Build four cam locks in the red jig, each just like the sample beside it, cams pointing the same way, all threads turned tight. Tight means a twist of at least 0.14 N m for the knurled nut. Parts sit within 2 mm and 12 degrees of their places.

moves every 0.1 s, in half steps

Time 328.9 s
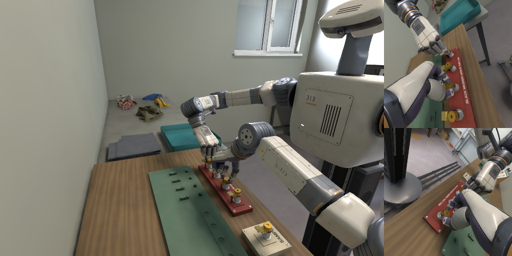C520 R519598428500600501552501414006t514532624i516562625m507544571r490540563l479540556e539557517 L531598394500600499552499415005t516468624i515438625m506456572r490460563l479460556e583573306

R500498500498600501500t502509498m500500497l500500498 L500500500501600498500m500500497r500500497l500500498
R500500500498600501500t503509498m500500497r500500497l500500498 L500498500500600500500m500500497r500500497l500500498
R500500500498592501500 L500498500502594501500
R500500500498580499500m500500497r500501497l500501498 L500500500502580499500m500500497r500500497l500499498
R500500500498552499500 L500500500500552500500
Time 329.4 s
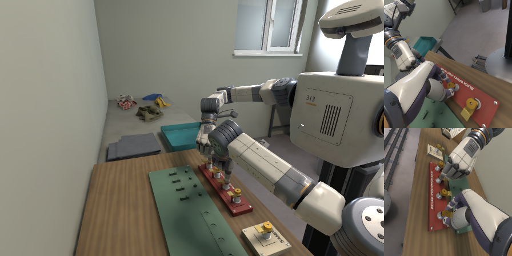C520 R519598428500600500478500403005t514532624i516562625m507544566r490541559l479540553e549551529 L531598395500600500478500402005t516468624i515438625m506456567r490460559l479460553e576569313

Rt504509498m500500497r500501498l500501498
Lm500500497r500499498l500499498
Rm500501498r499501498l500501498 L500500500500500500500
hold
Rt502505499i500496499 Lt500495499i501505499
R500500500500498500500t500501500i500499500m500499501r501499501l500499501 L500500500500498500500t500499500i500501500m500500501r500500501l500500501
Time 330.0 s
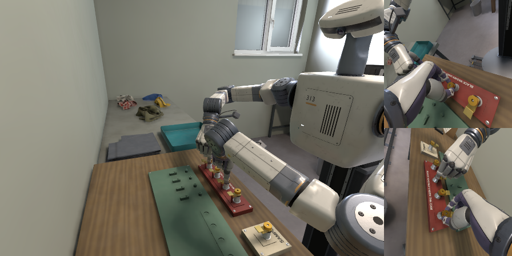C520 R519598428500600499473499404006t514532624i516562625m507545563r490542556l478542551e550551530 L531598395499600500473500404006t516468624i515438625m506456564r491459557l478459551e574568314

R500500500502480501500t500498500i500502500 L500500500500480500500t500502500i500498500
R500502500502446501500t500496500i500504500 L500500500500446500500t500503500i500497500
R501502498501418498500e469510471 L501500498500418500500m500500501
R499500498501406498500 L501500498500406500500
R499498498500402500500m500500504r499500503l501499502 L500500500500402500500t499501500m500501504r500500503l500500502
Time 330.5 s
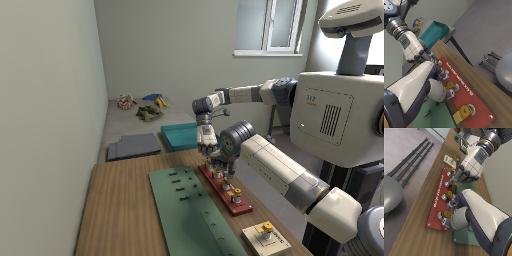C520 R519598428500600500521500402012t514528625i516566625m507544564r491541557l478541552e545553524 L531598394500600499522499402011t516471624i515435626m506456565r491459558l478459552e580570308

R500500500500400500500t501499500m500500506r499499504l501498503 L500500500502402501500t499501500m500501505r500500504
R500500500500398500500m500500503r500498504l501499505 L502500501502400501500m500500505l501502503
R500500500500400500500m500500502r500500505 L500500500500400500500m500499505r499500503l500501503
R498500499500416500500i499500500m499500502l500500503e455504436 L499500502501414502500m500500502r499500503
R498500499500450500500m499501503r500501503 L498498501501450502500m500500502l500500502
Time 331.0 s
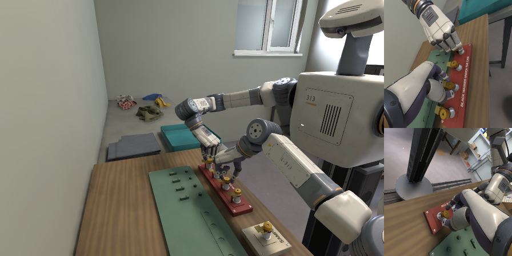C520 R519598428500600500587499450013t515527625i515566626m507544570r490540564l479539558e533558508 L531598394500600500587500450011t516472624i515434626m506457572r490459563l478460556e582574309

R499500502m500500502l500500502 L500498500500482500500m500500502r500500502
Rm500500502r500500501 L500500500r500500502l501500501
Rm500500502 Ll500500501
Rm500500502
Rm500500502
Rt500506500i501494500 Lt499495500i500506500l501501501
